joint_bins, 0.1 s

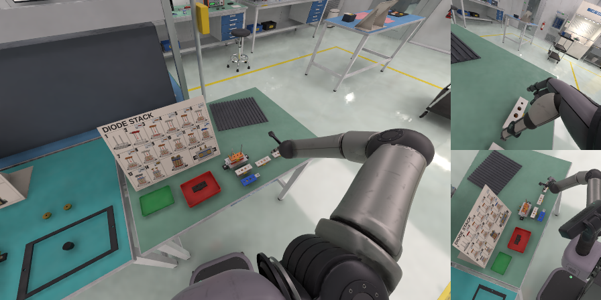R joints 119 63 16 98 34 46 -20, 507 -436 57, 46 9 -89, 20 -98 0, 60, tips 13 -11 103, 12 88 104, 5 36 62, -9 34 55. Torso joints 806. Base. Head -18 52. Camera 122 -26 672, 59 -19 -79, -31 -95 0

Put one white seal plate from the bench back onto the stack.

121 126 130 125 125 127 133 190 128 128 128 128 128 128 128 128 128 128 128 128 128 128 128 128 128 128
